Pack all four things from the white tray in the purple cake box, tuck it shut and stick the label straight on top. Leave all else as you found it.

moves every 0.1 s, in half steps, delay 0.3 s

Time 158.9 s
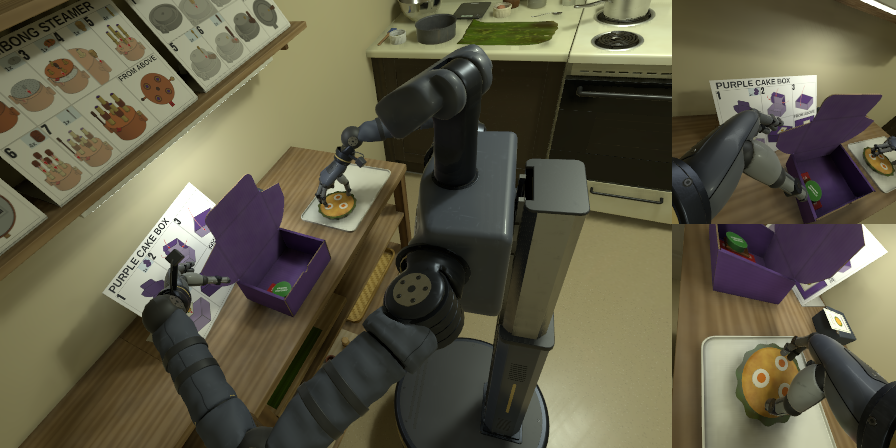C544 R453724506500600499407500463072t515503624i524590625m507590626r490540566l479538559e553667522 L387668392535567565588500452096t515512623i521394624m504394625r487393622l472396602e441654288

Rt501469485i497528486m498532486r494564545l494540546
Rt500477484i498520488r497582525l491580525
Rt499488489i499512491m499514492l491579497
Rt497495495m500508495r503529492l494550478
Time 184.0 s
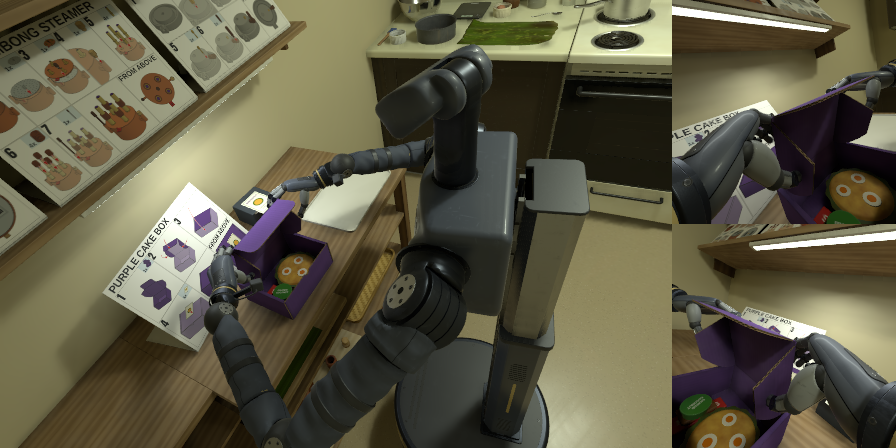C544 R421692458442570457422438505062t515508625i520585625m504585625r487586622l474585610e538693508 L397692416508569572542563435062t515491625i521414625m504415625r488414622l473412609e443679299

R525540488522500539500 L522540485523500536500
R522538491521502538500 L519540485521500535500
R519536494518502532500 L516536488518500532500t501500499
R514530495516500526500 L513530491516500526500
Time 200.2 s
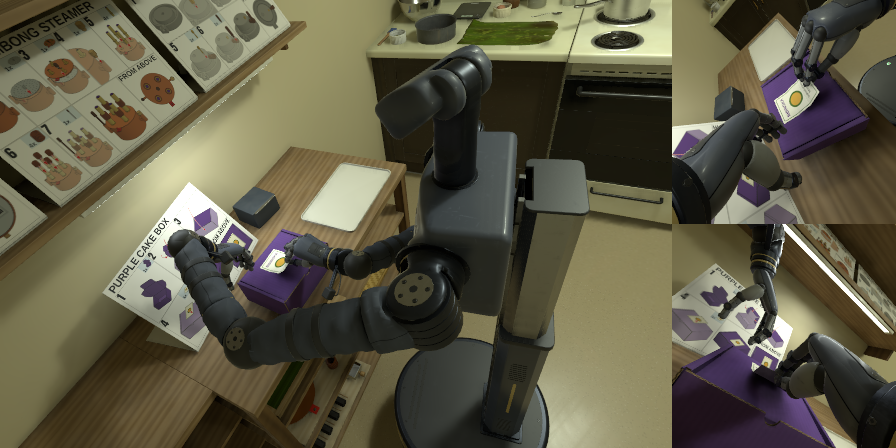C544 R423707427432564536444423530000t515539625i520551625m504552625r488550621l473549610e528723453 L391703416493599485458483411065t515493625i521413625m504413625r488413622l473411609e426659340

R506516497 L542508537
R504514499 L537508534
L523506522
R501502499 L510502507
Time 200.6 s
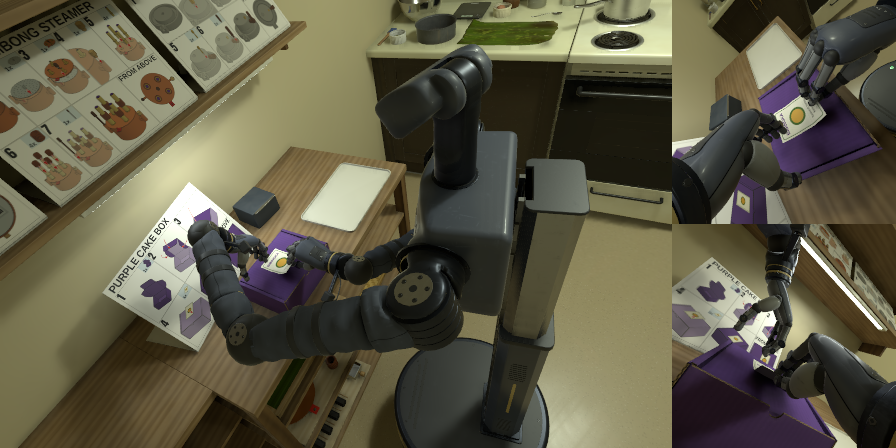C544 R424709427434564538444423532000t515539625i520550625m504551625r488550621l473549610e529723451 L400705424493599485458483411065t515493625i521413625m504413625r488413622l473411609e426661342

hold
hold
R500496500t500505498i500496499m500498499 L504514499
R500492500t500502500i500499500m500499500 L509528498
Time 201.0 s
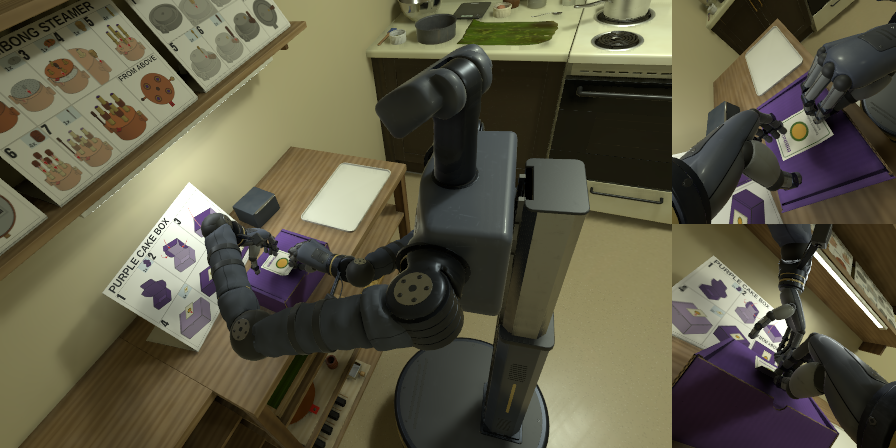C544 R425711427433564538445423532000t515539625i520550625m504551625r488550621l473549610e530723451 L405706429493599485458483411065t515493625i521413625m504413625r488413622l473411609e427662345

Rt500499500i500501500m500501500r500501500l500501500 L506534497
Rt500498500i500505501m500502500r500503500l500503500 L501528499
Rt500497500i500506501m500504500r500504500l500504500 L500518500
Rt500497499i500507500m500505500r500505500l500505500 Lm500499501
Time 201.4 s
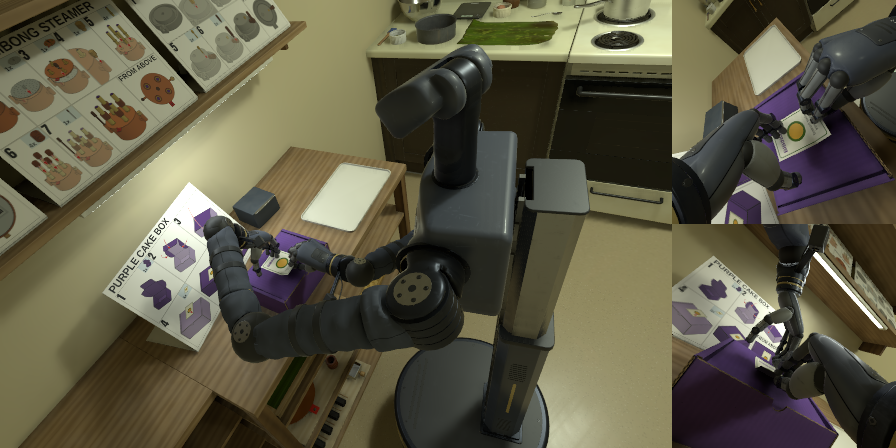C544 R425710427433564538444423532000t515538625i521550626m504551625r488550621l473549610e530723451 L406709429493599485458483411065t515493625i521413625m504413625r488413622l473411609e427664344

Rt500494499i500510500m500508500r500509500l500510500 L500516497
Ri500511500l500508500
Rt500496499i501506500 Li500497501m500497502
Rr500502501l499505500
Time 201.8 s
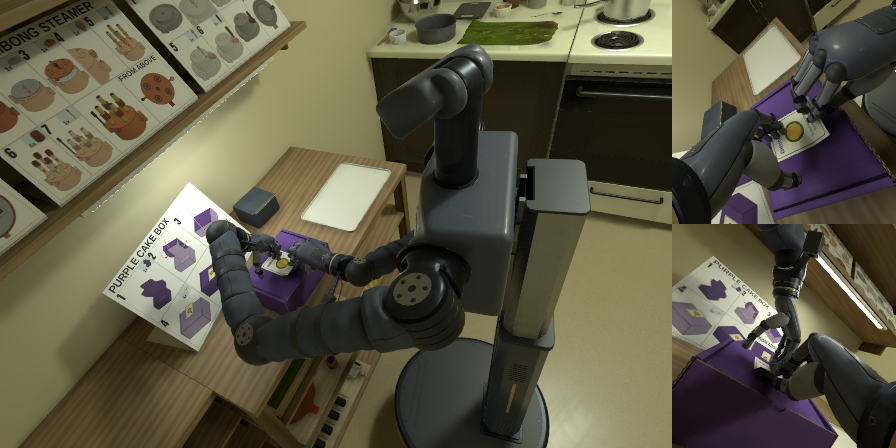C544 R425710427434564538445423532005t515534625i520553626m504555625r488554621l473553610e529723451 L406711429493599487458485411063t515493625i521415625m504415624r488413622l473411609e428665344

Li500496501m501496502
Rt499500500
Li500495500m501495501
Rt499501500
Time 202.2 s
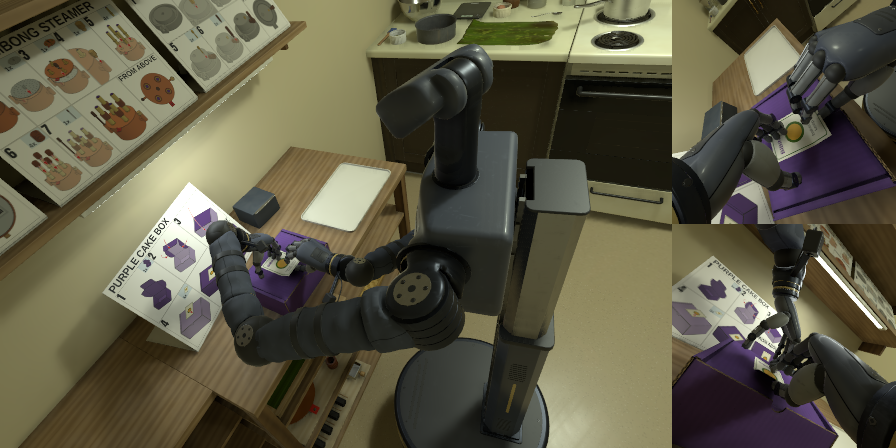C544 R425710427433564538445423532017t515529624i521561626m504561625r488561621l473561610e529723451 L406711429493599487458486410063t515493625i521415626m504415625r488413622l473411609e428665343

hold
R501500499t500502500 Li500495499m501495501
R503500500
R504500499 Li500495499
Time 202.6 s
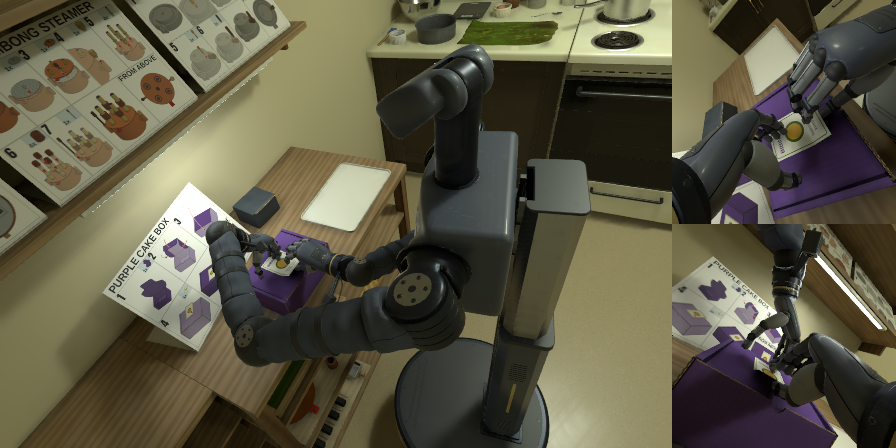C544 R425710427433564538445423532017t515529624i521561626m504561625r488562622l472564610e529723451 L406711429493599487458486410064t515493625i521415626m504414625r488413622l473411609e428665343

Rt500501500
R503498497 Lm500494501
R504498499t500501500
R504502499t500501500
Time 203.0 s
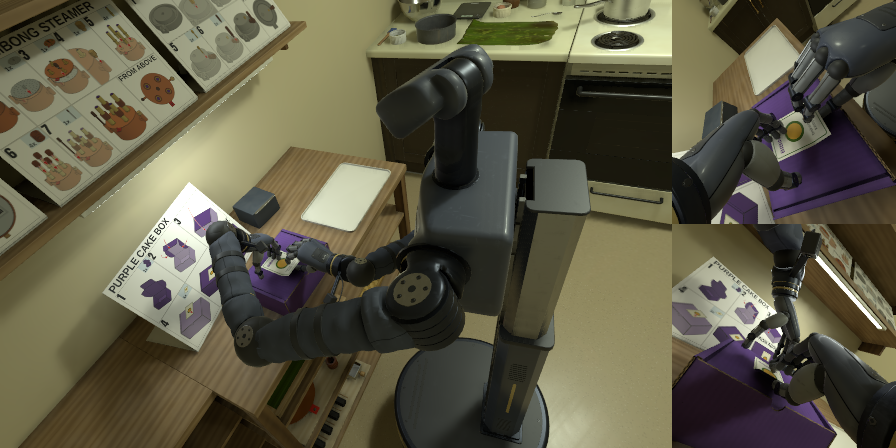C544 R425710426433564538445423532016t515531624i521561626m504561625r488562622l472564610e530723451 L406711429493599487458486410065t515493625i521413625m504414625r488413622l473411609e428665343

R504502499t500501500 Li500497500
R504502499 Lm500494502
R506500497
R506500497
